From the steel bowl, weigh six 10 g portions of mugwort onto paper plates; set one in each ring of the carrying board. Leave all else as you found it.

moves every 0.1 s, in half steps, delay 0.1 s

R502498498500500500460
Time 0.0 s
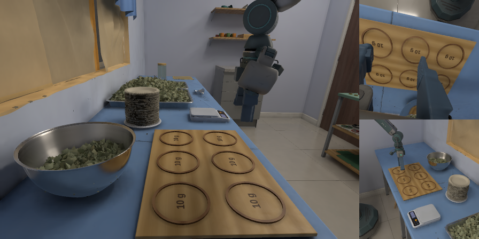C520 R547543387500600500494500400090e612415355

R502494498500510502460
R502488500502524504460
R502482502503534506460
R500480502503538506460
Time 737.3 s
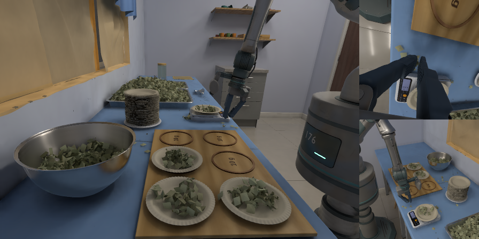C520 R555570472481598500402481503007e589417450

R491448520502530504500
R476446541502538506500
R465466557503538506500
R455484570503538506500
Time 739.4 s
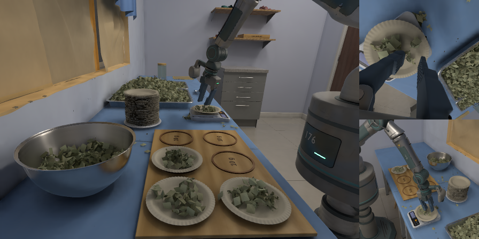C520 R528562513479595522435469570034e583426455

R523460472517476496507
R534462453518468495500
R544484442513466493504
R545500436509466492500
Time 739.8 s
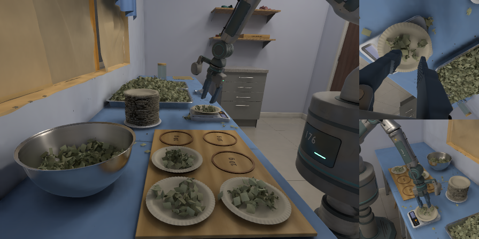C520 R533556507477593528424464555044e586419450

R547504436506466495504
R547508436505468497500
R549512436502468496504
R548520434499470498500
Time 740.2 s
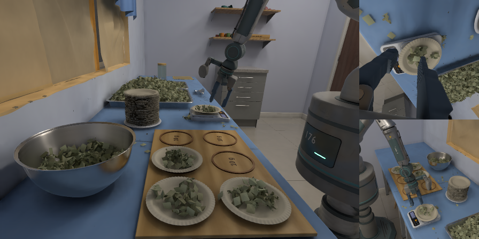C520 R542557495473592527413465534052e590413446

R545526433497470499504
R544532435494472500500
R543534436492472502505
R544536439491474504500
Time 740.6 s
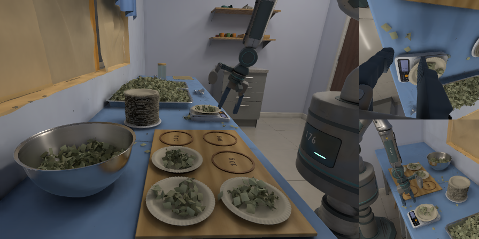C520 R551563482469593519407466516061e592412447

R543536442489476506500
R533540454487476508500
R522542467487478510500
R511542481489478513500
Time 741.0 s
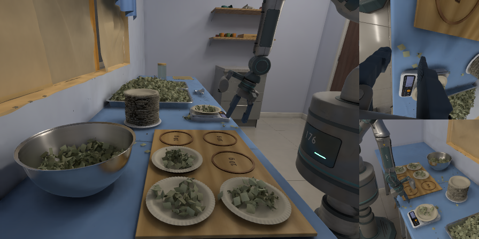C520 R558571472462592506408462502062e593417454

R502536490491480514500
R500522496494488512500
hold
hold
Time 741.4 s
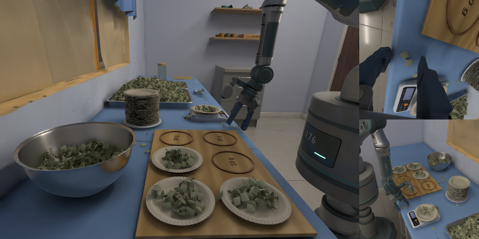C520 R558577471455589497411455495062e595425463

hold
hold
R510500497500500502493
R516502493500500506485
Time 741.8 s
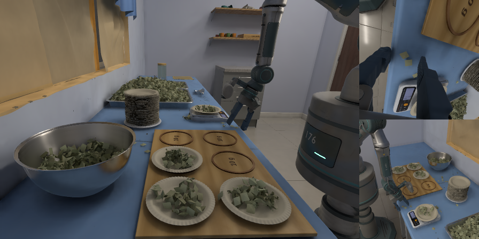C520 R558577471454589497411454495062e595425463

R523506489500500508500
R519506489500500508500
R513508491
R504510496
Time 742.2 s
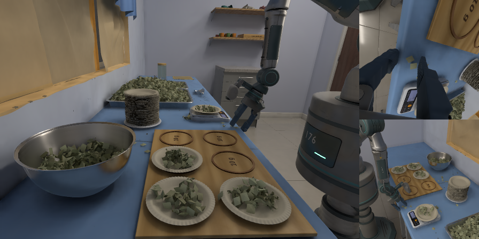C520 R562578469450587497414450495047e597428467

R502514498
R502512498
R502506498
R502500498502500502497
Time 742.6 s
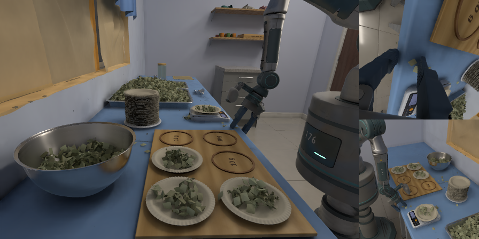C520 R562581469450587496414450495047e597431469

R506498498500500504500
R510498499500500508493
R512498501499500510500
R512498501499500510494
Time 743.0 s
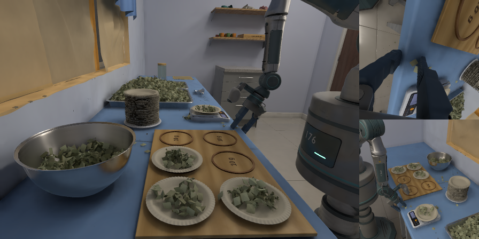C520 R563581469447585496416447495040e598432470

R512500499499500514500
R514500499499500516490
R516500499499500520495
R516500499499500522494
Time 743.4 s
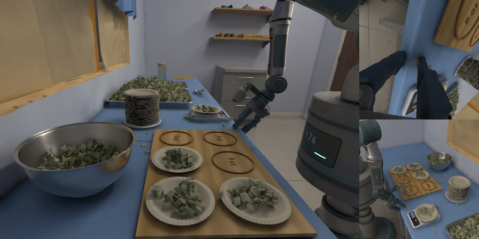C520 R565581469438578496422438495030e604435475

R514500499499502524500
R512500499499500522500
R510500499499500512500
hold
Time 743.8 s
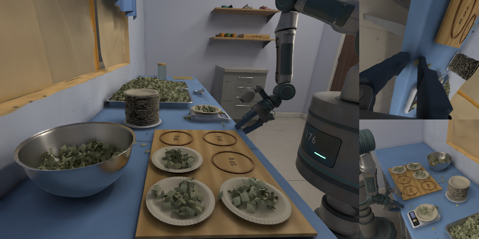C520 R567581469426567495433425496025e613444483

hold
R502500498500500498500
hold
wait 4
R504500498500500506497
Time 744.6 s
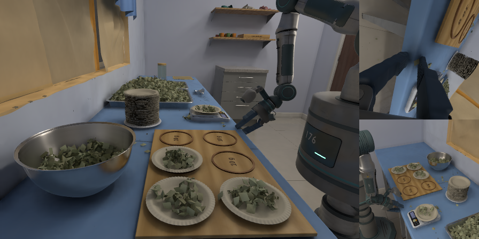C520 R568581469425566495434425496025e614445483

R506500498499500512496
R506500498499500516500
R506500498499500516500
R506500498499500516500
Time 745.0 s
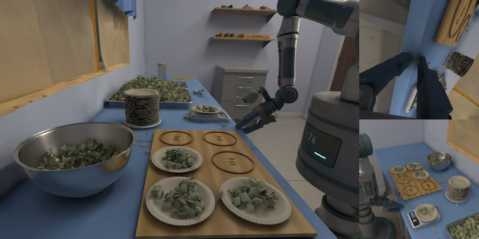C520 R568581469421561495439421496021e617449486

R506500498499500516497
R506500498499500516500
R506500498499500516500
R506500498499500522500
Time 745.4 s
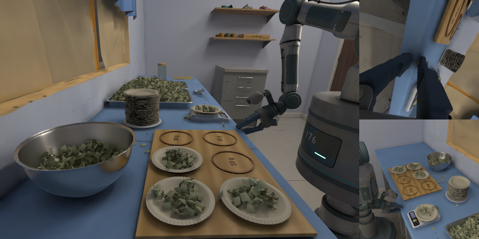C520 R568581469414551494449414497018e622456490

R506500498499500524500
R506500498499500516500
hold
hold
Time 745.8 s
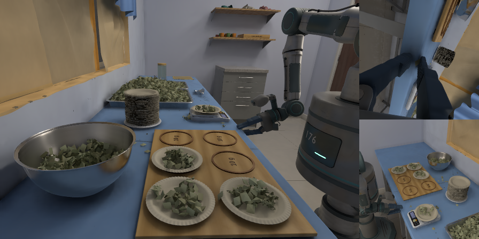C520 R569581469407537494463407498018e628465493

hold
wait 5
R502500498500500500500
hold
hold
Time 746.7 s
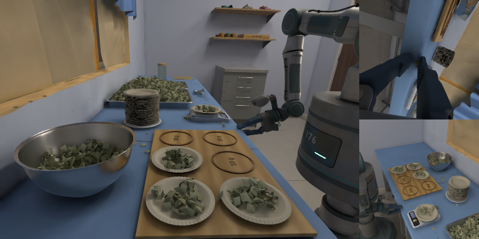C520 R569581469407537494463407498018e628465493

R506500498500500500497
R510500499500500502495
R512500499500500504500
R512500499500500502500
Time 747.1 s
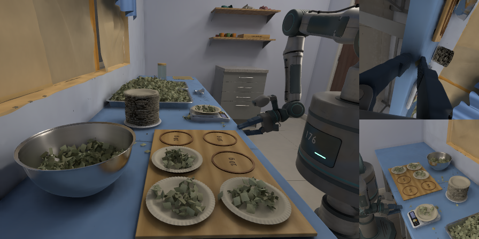C520 R570581469407535494465406498018e629466493

R508500500500500502500
hold
hold
hold
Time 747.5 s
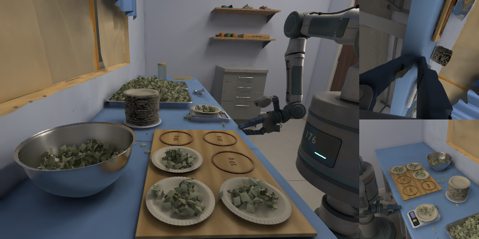C520 R571581470406534494467406498013e631467493

hold
hold
R504494498
R502490498
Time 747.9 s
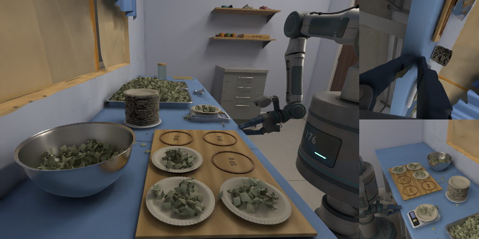C520 R571581470406534494466406498013e631467493

R498488498
R490494497
hold
hold
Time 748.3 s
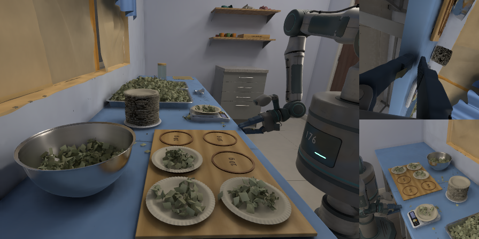C520 R570580469406534494466406498013e630466493

hold
R508488498
R516478499500502500500
R516464501500504500500
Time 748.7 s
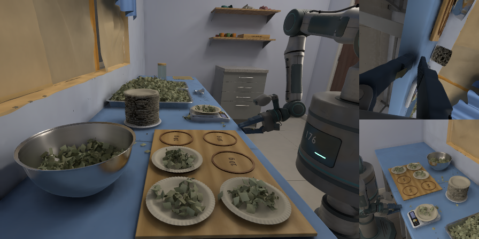C520 R570579469406534494466406498013e630465493

R510452501500508498500
R502442502500512496500
R498436502500516496500
R492436506500518496500
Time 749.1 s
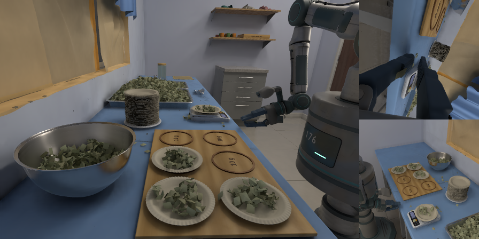C520 R572570470407536500464407501013e632456491

R484438512500520494500
R475448523500522494500
R467460533499524494500
R459476542499526496500
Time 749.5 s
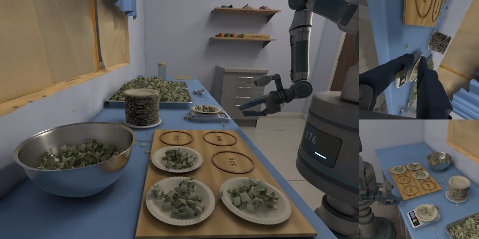C520 R568559474409540513460408506013e626442485

R455486546499526496500
R455492547499526496500
R457492549501524496500
R456494547501524496500
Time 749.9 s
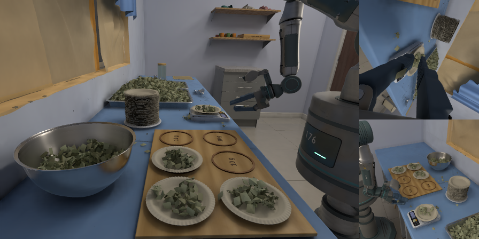C520 R559556483414543528459410515013e613435478

R456494548499524496500
R456494546498524494500
R457494546498526495500
R457494544497526495500
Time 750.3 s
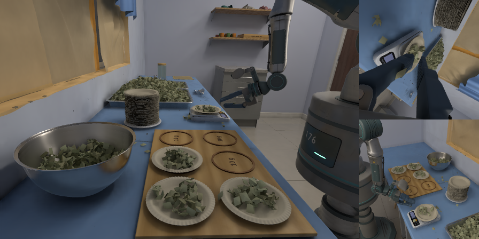C520 R550555493421547540459412522013e601432471

R454494544500524496500
R455494544500524496500
R454494543497524495500
R455494543496524495500
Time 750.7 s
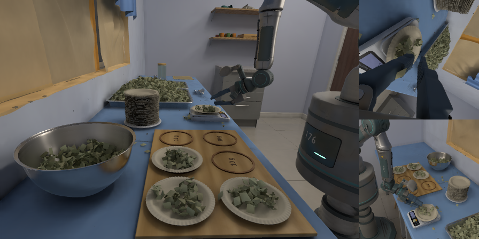C520 R540555502430549552461413530013e591429464

R457494542496524495500
R463506534499520496500
R472514526500516497500
R484516513499510499500
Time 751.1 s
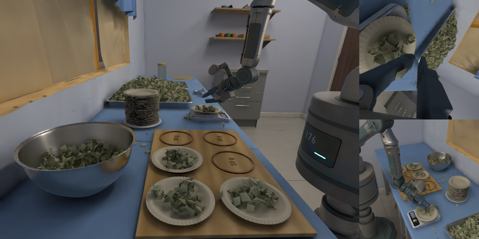C520 R532556510440553560463415538013e584428458

hold
hold
hold
hold
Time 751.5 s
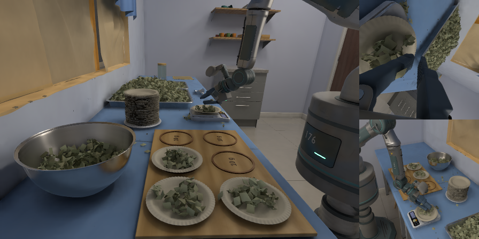C520 R530557511442553562464415539013e582430457

hold
hold
R501498501490500491503
R501500501478500480506
